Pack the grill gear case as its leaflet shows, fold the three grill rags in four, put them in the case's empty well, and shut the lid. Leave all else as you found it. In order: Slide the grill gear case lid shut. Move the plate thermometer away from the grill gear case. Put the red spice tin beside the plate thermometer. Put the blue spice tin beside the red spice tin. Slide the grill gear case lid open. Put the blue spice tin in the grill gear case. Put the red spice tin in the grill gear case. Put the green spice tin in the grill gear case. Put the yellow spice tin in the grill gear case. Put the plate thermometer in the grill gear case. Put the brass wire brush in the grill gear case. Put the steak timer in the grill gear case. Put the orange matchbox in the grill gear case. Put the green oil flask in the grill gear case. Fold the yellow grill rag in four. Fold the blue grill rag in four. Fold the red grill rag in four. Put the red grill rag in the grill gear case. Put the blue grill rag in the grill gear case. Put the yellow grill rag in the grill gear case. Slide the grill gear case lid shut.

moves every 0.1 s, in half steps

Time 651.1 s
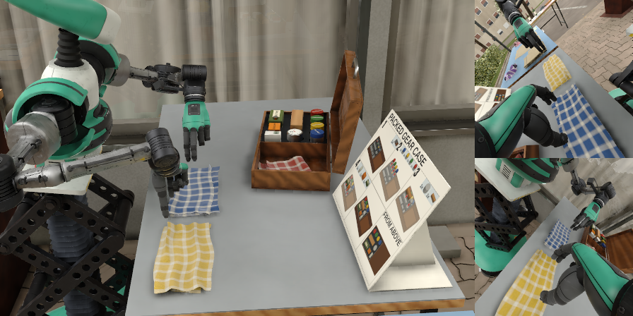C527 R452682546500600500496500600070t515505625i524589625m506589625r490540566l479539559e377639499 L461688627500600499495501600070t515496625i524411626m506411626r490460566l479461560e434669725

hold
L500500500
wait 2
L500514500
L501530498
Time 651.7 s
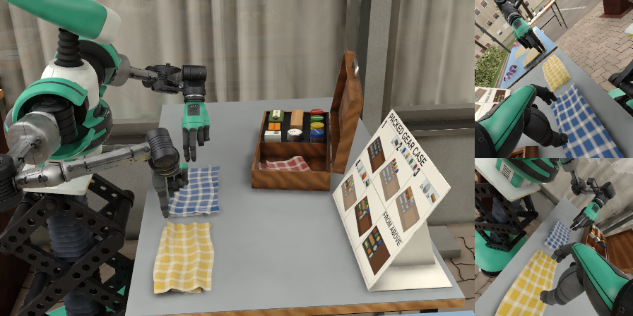C527 R452682546500600500496500600070t515505625i524589625m506589625r490540566l479539559e377639499 L461689627500600499495501600070t515496625i524411626m506411626r490460566l479461560e434669725

L501550496
L503562497503502499500
L503570497
L501570496
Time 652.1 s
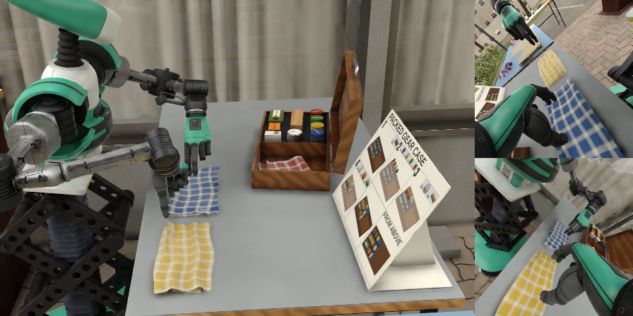C527 R452682546500600500496500600070t515505625i524589625m506589625r490540566l479539559e377639499 L461701626500600500496500600070t515496625i524411626m506411626r490460566l479461560e431674725

L501560498
L501548498
L500538500
L500534500
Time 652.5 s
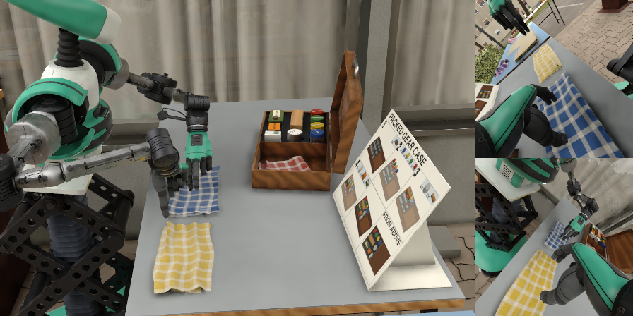C527 R451682546500600500496500600070t515505625i524589625m506589625r490540566l479539559e377639499 L462711626500600500496500600070t515496625i524411626m506411626r490460566l479461560e428677725

L500530500
L498524499
L500514500
hold
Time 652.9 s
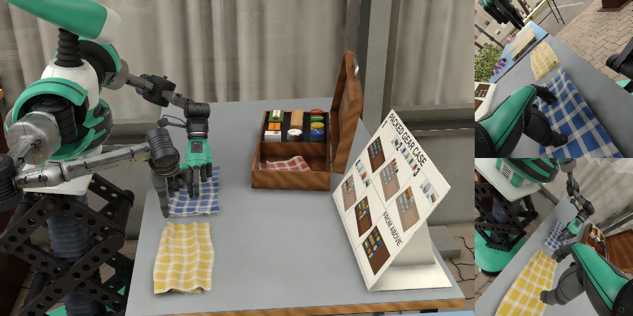C527 R452682546500600500496500600070t515505625i524589625m506589625r490540566l479539559e377639499 L462716626500600500496500600070t515496625i524411626m506411626r490460566l479461560e427679725

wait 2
L498500499
L498504499
L500506500
L500508500
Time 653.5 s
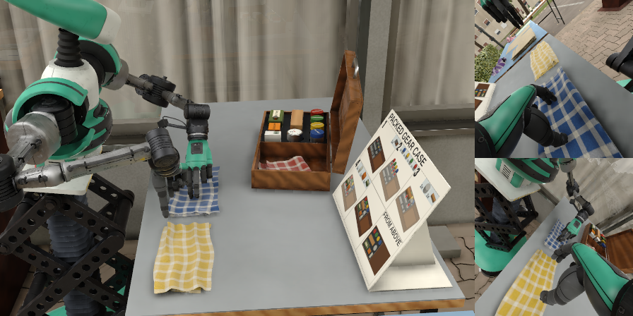C527 R451682546500600500496500600070t515505625i524589625m506589625r490540566l479539559e377639499 L462717626500600500496500600070t515496625i524411626m506411626r490460566l479461560e427679725

L500506500
L500506500
L499508502t501497500m500502500
L499506502500500500500t501492500i499502500m500505500r500500497l500500498
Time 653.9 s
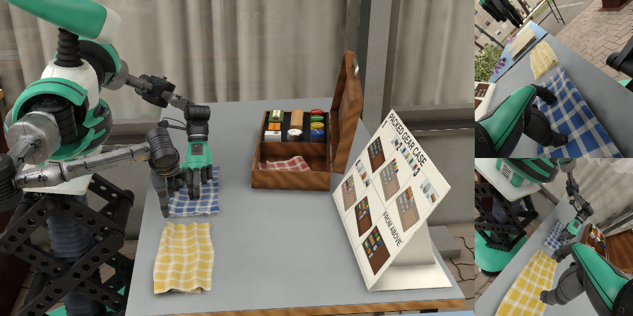C527 R451682546501600500496500600070t515505625i524589625m506589625r490540566l479539559e377639499 L462718626500600499496501600070t515496625i524411626m506412625r490460566l479461560e426680725

Lt501486500i499505500m500508500
Lr500500497l501500497
Lt500490500i500505500r500500497l501500497
Lt500495499i500504499m500504499r500500497
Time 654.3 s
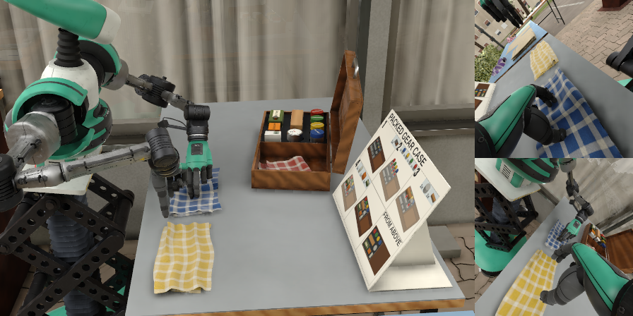C527 R451682546500600500496500600070t515505625i524589625m506589625r490540566l479539559e377639499 L462718626500600500496500600056t515487625i523415626m506418625r490460563l479461556e426680725

Lr500500497l500500498
Li500503500m500503500r500499497l500500498
Lt500498500i500503500m500502501r500499499l500499499
Lt500495500i500504500m500504500
L500504500t500493500i500505500m500505500r499499499l500499499
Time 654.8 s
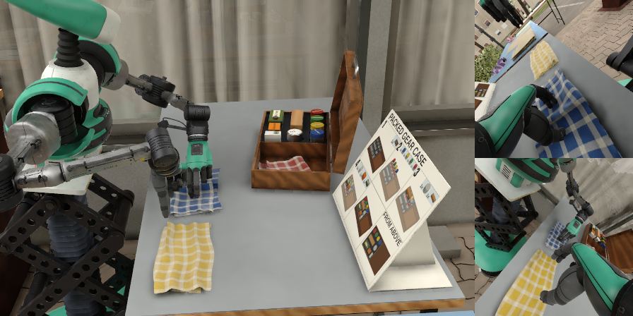C527 R451682546500600500496500600070t515505625i524589625m506589625r490540566l479539559e377639499 L462718626500600499496501600050t515486624i523419625m506422625r490459560l479460554e426680725

Lt501492500i500505500
Lt501492500i500505500m500504500r500499498l500499498
Lt501493499i500505499m500504499r500499498
Lt500493499i500505499m500505499r500499498l500499498
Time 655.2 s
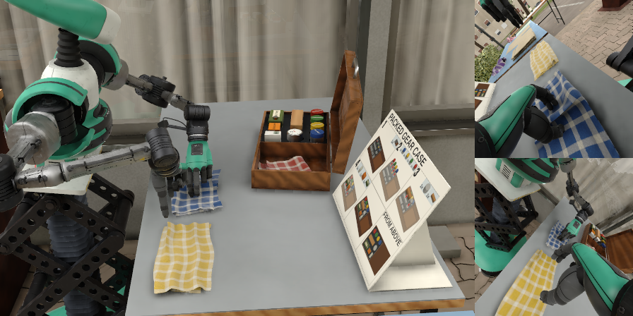C527 R451682546500600500496500600070t515505625i524589625m506589625r490540566l479539559e377639499 L462718626500600500496500600038t515479624i523424625m506427625r490458558l478459552e426680724

Lt500494499i500505500m500504500
Lm500503500r500499499
Lt500496499i500504500m500503500r500499499
Lt500496500m500503500
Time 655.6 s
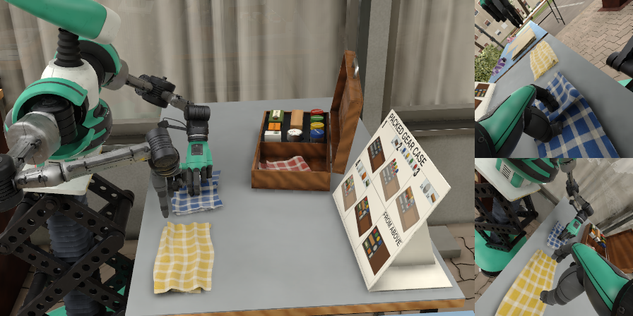C527 R451682546500600500496500600070t515505625i524589625m506589625r490540566l479539559e377639499 L462718626500600499496501600029t515473623i523428625m506432624r490457556l478458551e426680724

Li500504500m500503500
Lt500497500m500503500
Lt500497500i500504500m500503500
Lt500496500i500504500m500503500
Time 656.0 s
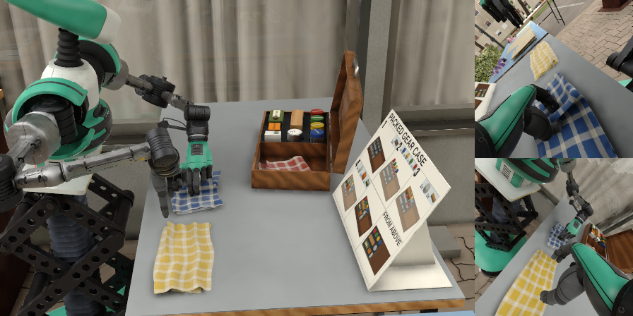C527 R451682546500600500496500600070t515505625i524589625m506589625r490540566l479539559e377639499 L462718625500600499496501600022t515470623i524431625m506435624r490457556l478458551e426680725

Lm500503500
Lt500496499i500504499
Lt500496499i500504499m500503499
Li500504499
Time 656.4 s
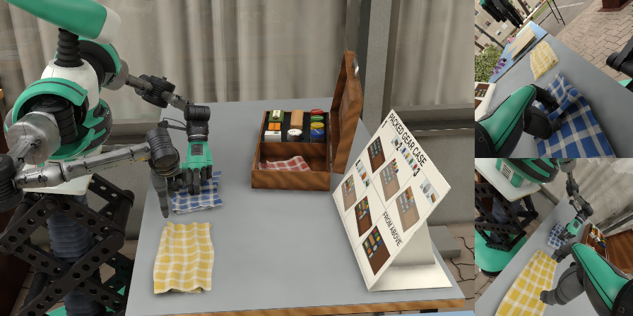C527 R451682546500600500496500600070t515505625i524589625m506589625r490540566l479539559e377639499 L462718626500600499496501600014t515466623i524435624m506439624r490457556l478458551e426680725

L499502502m500502500
hold
Lt500499500i499502500m500501500
Lt500498500m500502500
hold
Li500502500
Lt500498500i500502500m500502500
Li500502500
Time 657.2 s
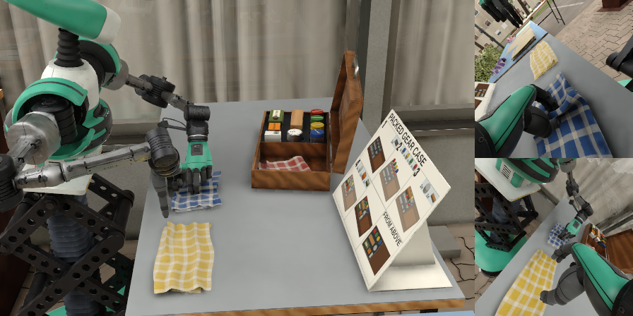C527 R451682546500600500496500600070t515505625i524589625m506589625r490540566l479539559e377639499 L461718626500600499496501600007t516462623i523439624m506443624r490457556l478458551e426680725

Lt500496499i500503500m500503499
Lt501493498i500505500m500504499
Lt501493498i500505499m500504499
Lt501493498m500504499
Li499504499m499505499
hold
Lt501493498
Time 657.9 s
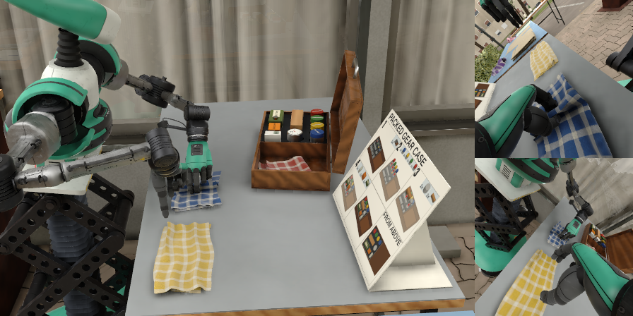C527 R451682546500600500496500600070t515505625i524589625m506589625r490540566l479539559e377639499 L461718626500600499496501600001t515460623i523443625m506445624r490457556l478458551e426680725

Li500505499m500505498
L501504503t501492498
Lt501491497
Li499505498m500506498
L500500500500500500500
L500498500
L500494500
L499490502
L499486502
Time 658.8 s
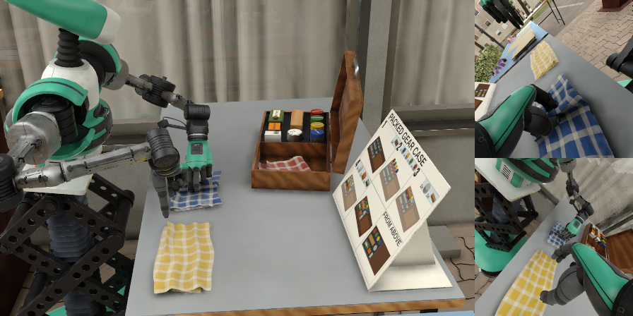C527 R452682546500600500496500600070t515505625i524589625m506589625r490540566l479539559e377639499 L461717626500600499496501600000t516460623i523444624m507445625r490457556l478458551e426679725

L500484500
L500482500
L500480500
L500476500
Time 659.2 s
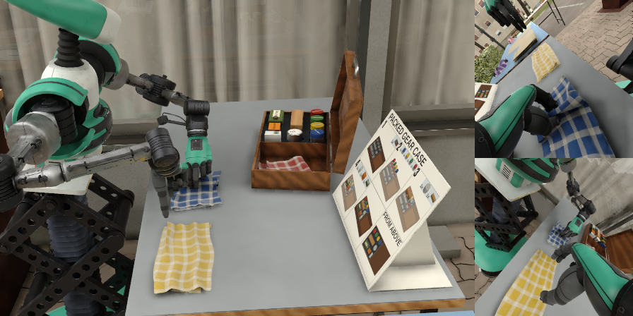C527 R452682546500600500496500600070t515505625i524589625m506589625r490540566l479539559e377639499 L461714626500600499496501600000t516460623i523444624m507445625r490457556l478458551e427678725

L500472500
L500472500
L500474500
L500476500
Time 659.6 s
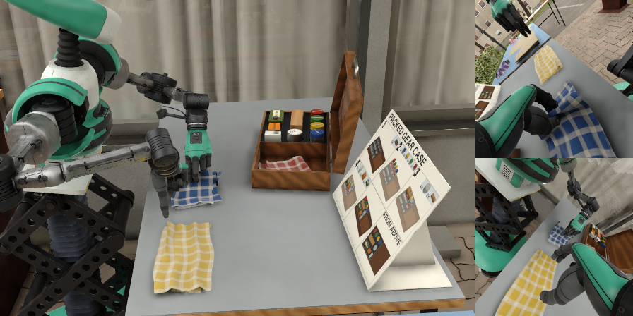C527 R451682546500600500496500600070t515505625i524589625m506589625r490540566l479539559e377639499 L461708626500600499496501600000t516460623i523444624m507445625r490457556l478458551e429677725

L500484500
L500492500
hold
hold
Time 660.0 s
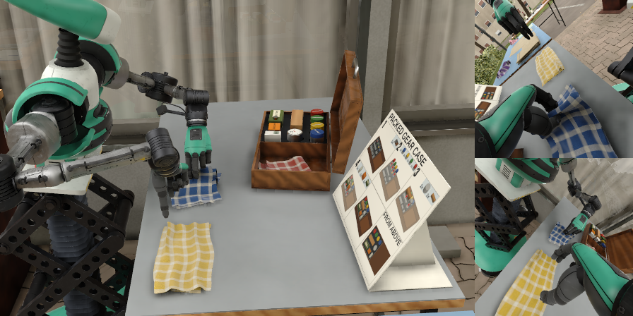C527 R451682546500600500496500600070t515505625i524589625m506589625r490540566l479539559e377639499 L462706626500600499496501600000t516460623i523444624m507445625r490457556l478458551e429676725

hold
L502486501
L502474501
L504464501
L504462501
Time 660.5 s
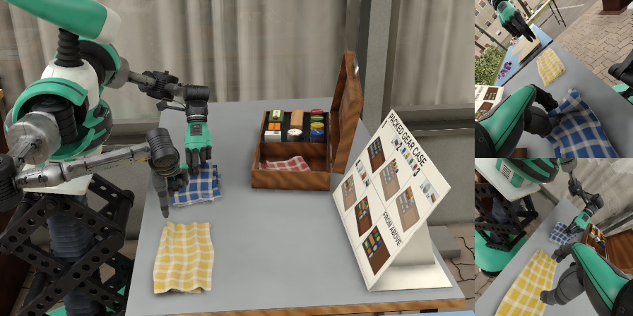C527 R452682546500600500496500600070t515505625i524589625m506589625r490540566l479539559e377639499 L462702626500600499496501600000t516460623i523444624m507445625r490457556l478458551e430675724

L504458501
L504458501
L504458501
L504460501
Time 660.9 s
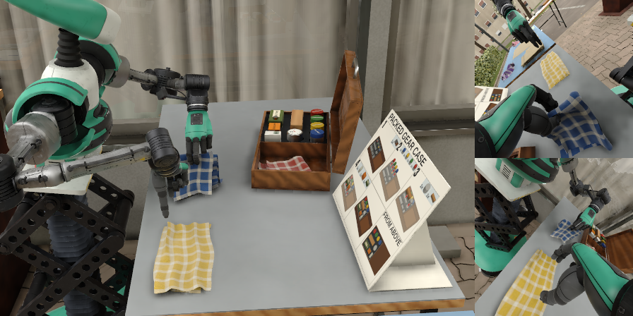C527 R452682546500600500496500600070t515505625i524589625m506589625r490540566l479539559e377639499 L463693626500600499496501600000t516460623i523444624m507445625r490457556l478458551e433672724

L504460501
L504460501
L504458501
L504460501
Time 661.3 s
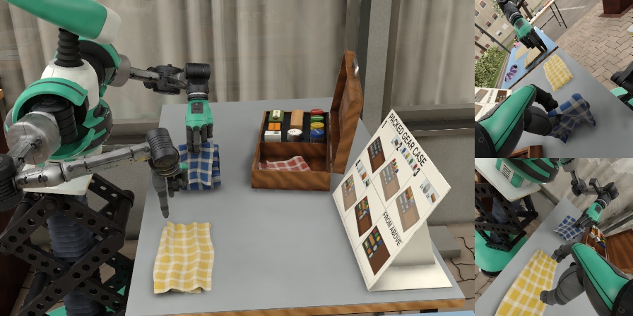C527 R452682546500600500496500600070t515505625i524589625m506589625r490540566l479539559e377639499 L464685627500600499496501600000t516460623i523444624m507445625r490457556l478458551e436669723

L502464501
L502472501
L502484501
hold
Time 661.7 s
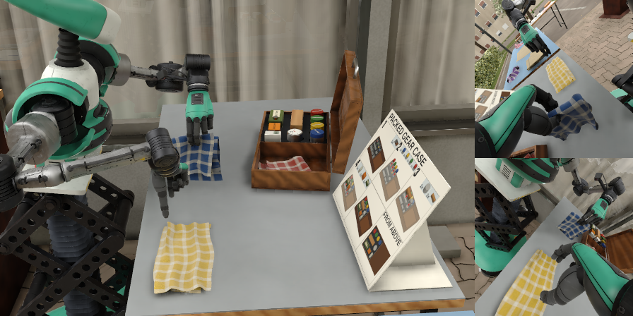C527 R451682546500600500496500600070t515505625i524589625m506589625r490540566l479539559e377639499 L464679627500600499496501600000t516460623i523444624m507445625r490457556l478458551e437666722

hold
hold
hold
hold
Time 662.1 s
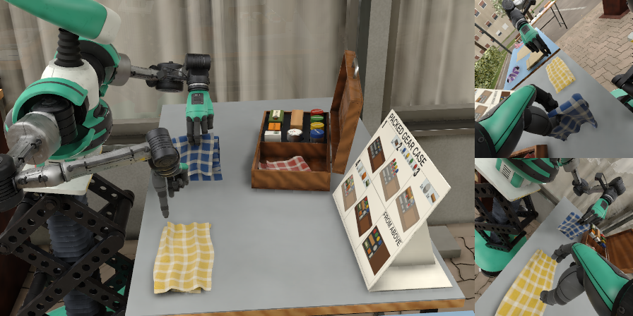C527 R452682546500600500496500600070t515505625i524589625m506589625r490540566l479539559e377639499 L464679627500600499496501600000t516460623i523444624m507445625r490457556l478458551e437666722

hold
hold
hold
hold
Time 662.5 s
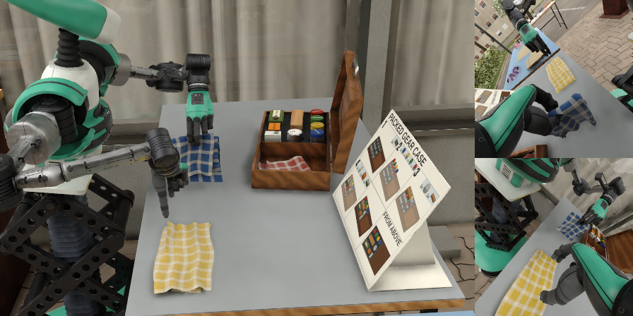C527 R452682546500600500496500600070t515505625i524589625m506589625r490540566l479539559e377639499 L464680627500600499496501600000t516460623i523444624m507445625r490457556l478458551e437666722

hold
hold
hold
hold
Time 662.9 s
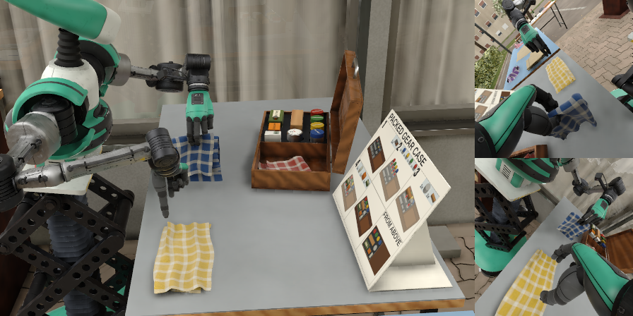C527 R452682546500600500496500600070t515505625i524589625m506589625r490540566l479539559e377639499 L464680627500600499496501600000t516460623i523444624m507445625r490457556l478458551e437666722

hold
hold
hold
hold
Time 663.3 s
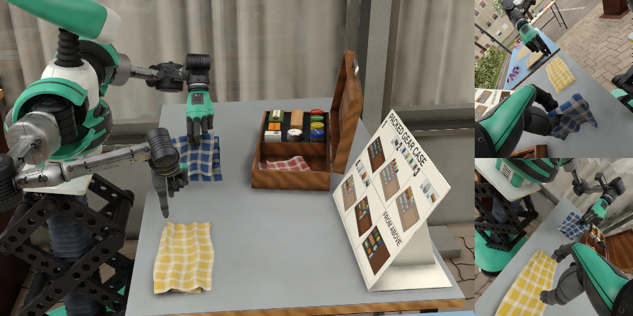C527 R452682546500600500496500600070t515505625i524589625m506589625r490540566l479539559e377639499 L464680627500600499496501600000t516460623i523444624m507445625r490457556l478458551e437666722

L503498503500494500500
L505498508500488500500
L510500514500482500500
L513500517499478497500
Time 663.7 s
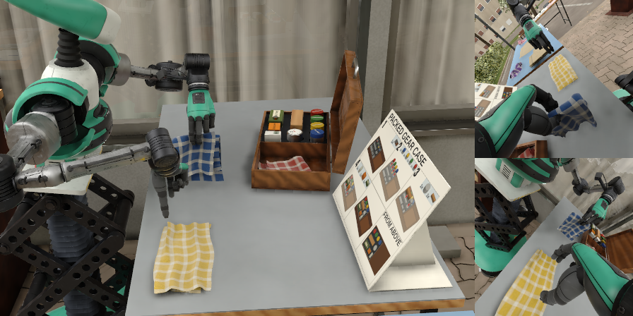C527 R452682546500600500496500600070t515505625i524589625m506589625r490540566l479539559e377639499 L465680628500600499489501599000t516460623i523444624m507445625r490457556l478458551e436666723

L517500519499474497500
L518500520499472497500
L516500521498472499500
L516500521498472499500
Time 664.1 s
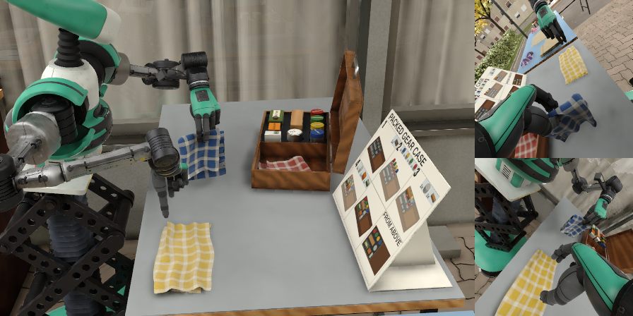C527 R452682546500600500496500600070t515505625i524589625m506589625r490540566l479539559e377639499 L469680632502600498470502595000t516460623i523444624m507445625r490457556l478458551e433666728

L518500521499472497500
L518500521499472497500
L518500521499472497500
L517500519499472497500e490490516
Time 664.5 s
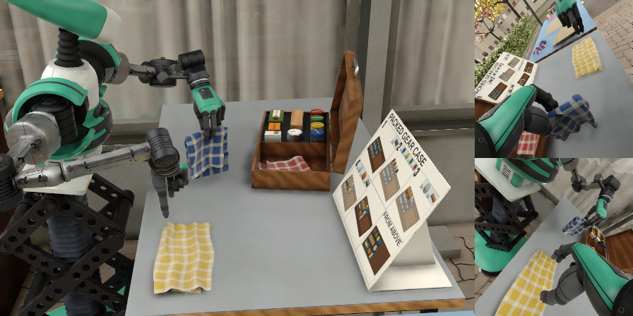C527 R452682546500600500496500600070t515505625i524589625m506589625r490540566l479539559e377639499 L472680637503600497452504588000t516460623i523444624m507445625r490457556l478458551e430665731

L516500521499470497500
L516500521498470499500
L516500521498472499500
L518500520501472498500
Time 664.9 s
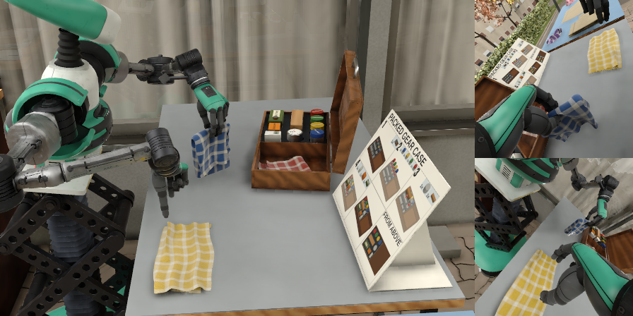C527 R451682546500600500496500600070t515505625i524589625m506589625r490540566l479539559e377639499 L476680641505600497435506576000t515460623i523444624m507445625r490457556l478458551e428664734

L518500520501472498500
L516500521499472497500
L516500521498472499500
L516500521498472499500
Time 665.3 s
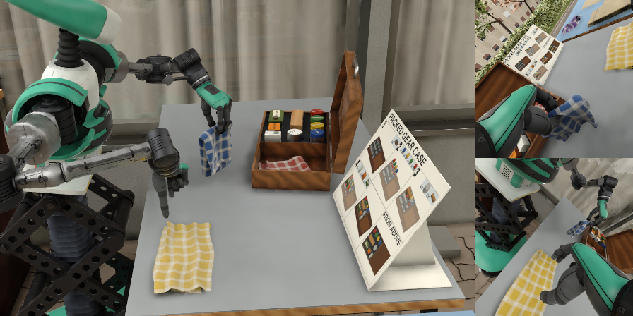C527 R452682546500600500496500600070t515505625i524589625m506589625r490540566l479539559e377639499 L480680645507600497421507561000t515460623i523444624m507445625r490457556l478458551e427664735

L518500521499472497500
L518500521499470497500
L517500519501470498500
L517500519500472500500
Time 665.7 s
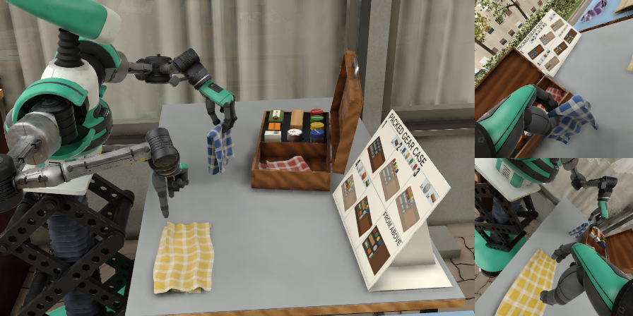C527 R451682546500600500496500600070t515505625i524589625m506589625r490540566l479539559e377639499 L483680649508600498410509543000t515460623i523444624m507445625r490457556l478458551e427664735

L517500519499472497500
L518500521499472497500
L518502520499472497500
L521504518500474500500
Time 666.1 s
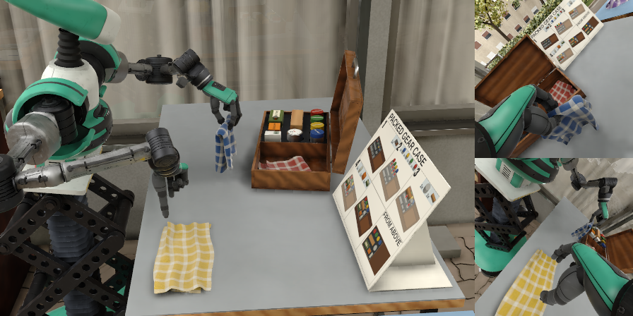C527 R451682546500600500496500600070t515505625i524589625m506589625r490540566l479539559e377639499 L487680653510599498404510524000t515460623i523444624m507445625r490457556l478458551e427665734

L530510511500480500500
L538514506501486498500
L540518500501492498500
L541520498
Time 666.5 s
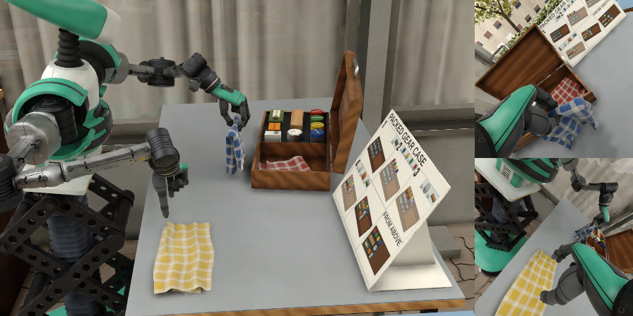C527 R452682546500600500496500600070t515505625i524589625m506589625r490540566l479539559e377639499 L494683655510599499401510514000t515460623i523444624m507445625r490457556l478458551e429666732

L542520496
L543520494
L541518494500500500500e514500486
L538516495
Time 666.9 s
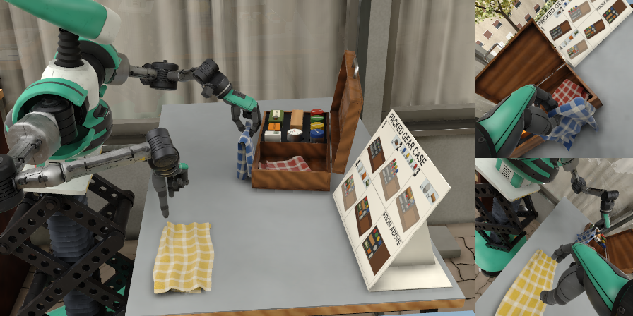C527 R451682546500600500496500600070t515505625i524589625m506589625r490540566l479539559e377639499 L503687654510600499401510513000t515460623i523444624m507445625r490457556l478458551e432667728

L540512496499500502500
L541512494
L541512494499500502500
L538512495
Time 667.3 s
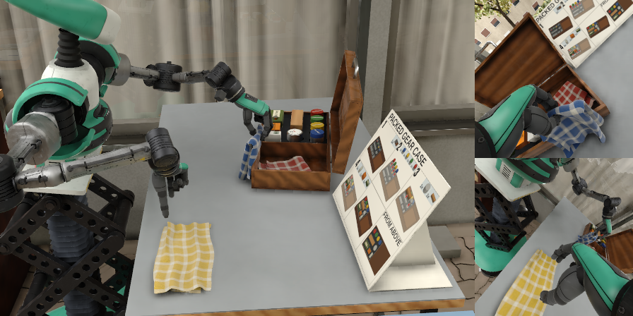C527 R452682546500600500496500600070t515505625i524589625m506589625r490540566l479539559e377639499 L511690653508600499401508514000t515460623i523444624m507445625r490457556l478458551e436667724

L540512496499500502500
L540512496
L536514494
L534514495502500501500
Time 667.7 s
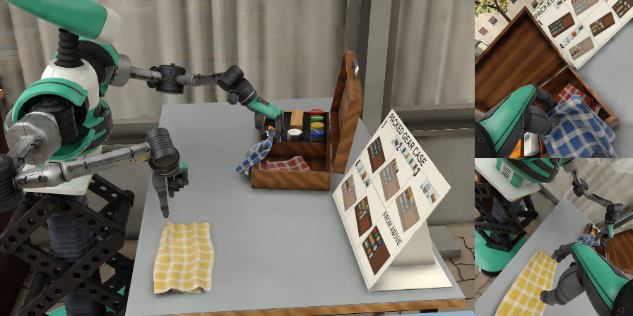C527 R452682546500600500496500600070t515505625i524589625m506589625r490540566l479539559e377639499 L519693652507600499401507514000t515460623i523444624m507445625r490457556l478458551e439668719

L531514497501498503500
L531514497
L531516497499500502500
L529516496
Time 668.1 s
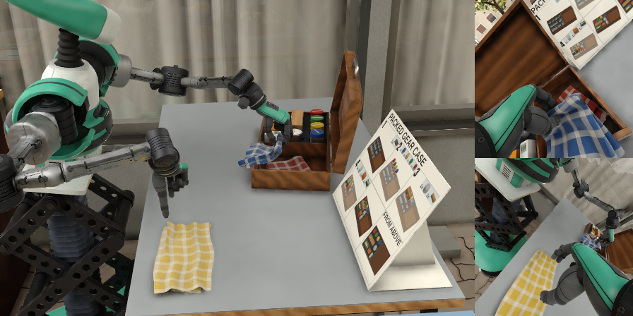C527 R452682546500600500496500600070t515505625i524589625m506589625r490540566l479539559e377639499 L526696651505600500401505513000t515460623i523444624m507445625r490457556l478458551e441668715

L518510498
hold
hold
hold
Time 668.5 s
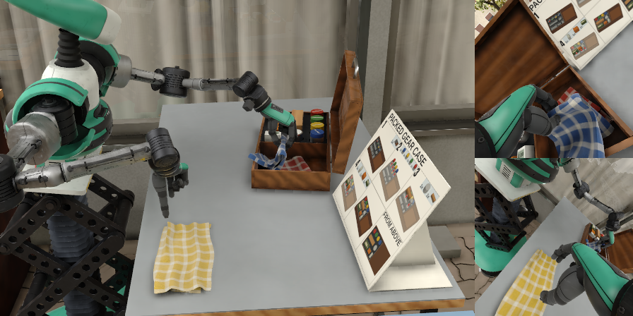C527 R452682546500600500496500600070t515505625i524589625m506589625r490540566l479539559e377639499 L528697650504600499401504513000t515460623i523444624m507445625r490457556l478458551e442668713

L511506498
L525512496501500503500
L529516496
L527516497
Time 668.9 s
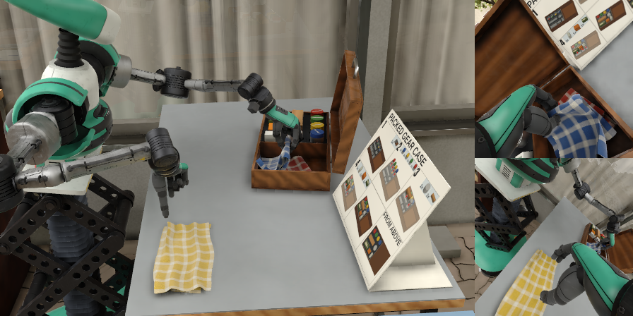C527 R452682546500600500496500600070t515505625i524589625m506589625r490540566l479539559e377639499 L532700650503600500401503513000t515460623i523444624m507445625r490457556l478458551e444667710

L522516498500500500500
L522514498
L523514496499500502500
L523516496
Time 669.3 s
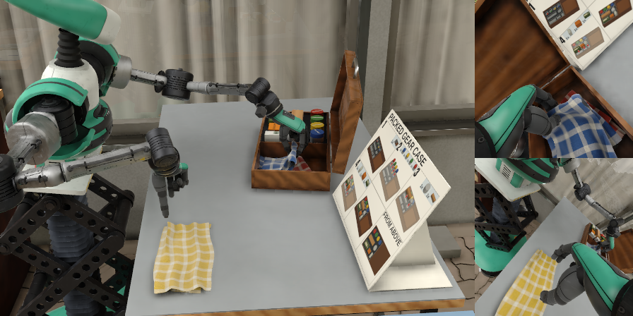C527 R451682546500600500496500600070t515505625i524589625m506589625r490540566l479539559e377639499 L537703649502600500401502514000t515460623i523444624m507445625r490457556l478458551e445667706

L522516498e511490483
L522516498502500501500
L524514498
L523516496499500502500
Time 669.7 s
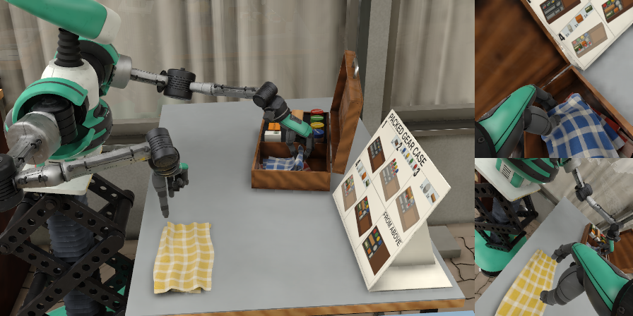C527 R451682546500600500496500600070t515505625i524589625m506589625r490540566l479539559e377639499 L541707649501600501401501514000t515460623i523444624m507445625r490457556l478458551e448666701

L522514498
L518512498
L509508499
hold
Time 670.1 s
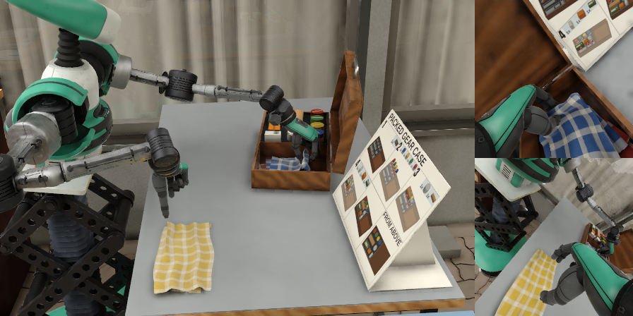C527 R452682546500600500496500600070t515505625i524589625m506589625r490540566l479539559e377639499 L545709648500600500401500514000t515460623i523444624m507445625r490457556l478458551e449665697

hold
L502500501501498503500
L504500500502498505500
L505500498502500507500
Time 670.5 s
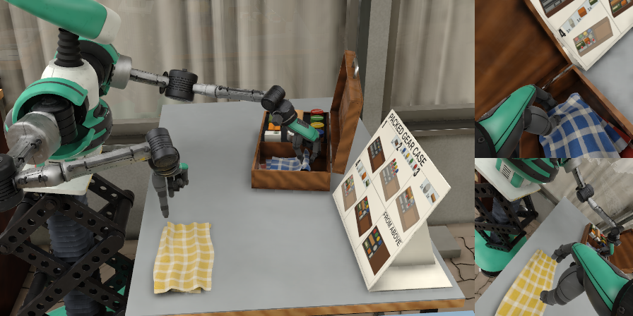C527 R452682546500600500496500600070t515505625i524589625m506589625r490540566l479539559e377639499 L546709648498600501401498513000t515460623i523444624m507445625r490457556l478458551e449664696

L503502497500500506500
L504502500500500506500
L503502499500500506500
L504500501502500507500
